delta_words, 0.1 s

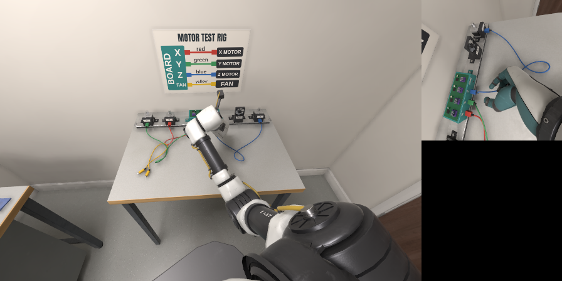R 22 529 610, -40 60 69, 86 50 7, 12, tips 15 28 125, 15 66 125, 7 44 74, -10 40 66, -21 39 59. Base. Head -34 45. Camera 631, 1 72 69, 100 -2 0

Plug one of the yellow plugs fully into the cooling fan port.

R left 1 near 1 open 1t500500500i500500500m500500500r500500500l500500500 B500499502
